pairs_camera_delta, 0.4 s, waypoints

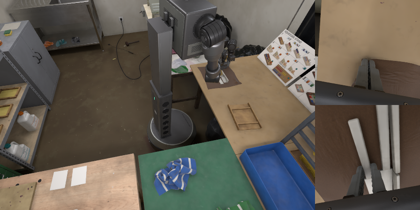R 536 -262 1492, 10 72 68, 99 -17 3, 15. L 658 -378 1577, 14 61 78, 18 76 -63, 2. Base. Camera 1864, -4 -63 -77

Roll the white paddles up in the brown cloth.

R: position x=+4 y=-12 z=-12 rotation rx=+0.0 ry=+0.1 rz=+0.0 grip=-15 | L: position x=+0 y=+0 z=+0 grip=-2 | base forward=+0 left=+0 turn_left=+0.0
